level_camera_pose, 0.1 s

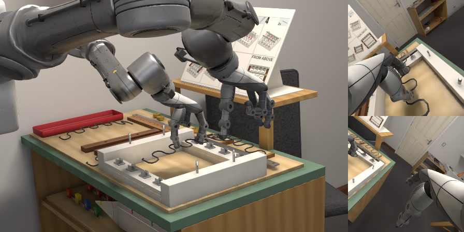R 130 357 1187, 0 100 0, 81 0 58, 104, tips 9 -10 133, 26 112 135, 7 113 135, -11 43 72. L 16 477 1478, -1 100 0, -82 -1 -58, 54, tips 13 -15 134, 25 -85 136, 7 -85 135, -11 -47 60. Base. Camera 592, -1 26 96, 100 5 0
R532589547500600500581500558104t500500500i500500500m500500500r500500500 L504619619499600500418499442054t500500500i500500500m500500500r500500500 B500500500

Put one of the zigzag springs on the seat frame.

Rr500500501 L510622611500600500418500442039t500490499i500505500m500505499
